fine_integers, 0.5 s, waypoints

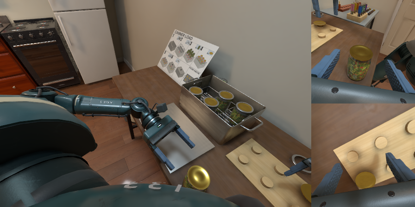R 404 -245 108, -5 6 -100, 68 74 1, 86. L 296 83 135, -22 -94 -27, -97 24 -1, 88. Base. Head 33 43. Camera 98 46 522, 61 40 -68, 55 -83 0
40380,-24491,10751,-11127,-28606,-595,8617,29604,8261,13505,11966,-15375,9265,8791,0,0,0,5830,7504

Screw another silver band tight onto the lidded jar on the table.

46873,-37943,8825,-10957,-29064,-401,8917,29611,8177,13397,11961,-15374,9257,8791,-3,-22,1,5801,7504
